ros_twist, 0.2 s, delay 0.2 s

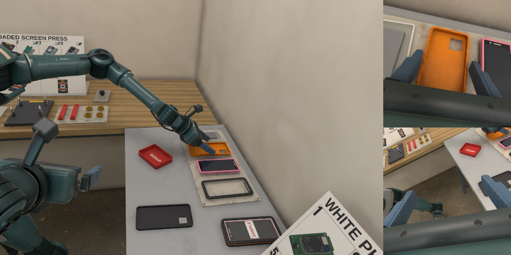R 434 -72 283, -15 86 -48, 99 13 -8, 110. L 680 441 41, 73 25 -63, 32 -95 -1, 79. Camera 703 -433 625, -9 86 -51, 98 16 8

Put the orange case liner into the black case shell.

right_twist: {linear: {x: 0.000, y: 0.000, z: 0.000}, angular: {x: 0.00, y: 0.00, z: 0.00}}
right_gripper: {position: 0.110}
left_twist: {linear: {x: -0.003, y: 0.000, z: 0.000}, angular: {x: -0.01, y: -0.02, z: 0.01}}
left_gripper: {position: 0.039}
